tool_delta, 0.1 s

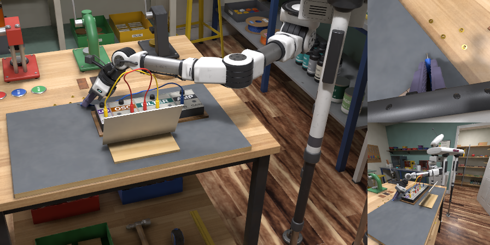R -315 872 1434, -63 78 8, 12 -1 99, 10. Base. Camera 909, 1 55 83, 100 -2 0

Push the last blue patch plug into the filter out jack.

R512503474496490506490
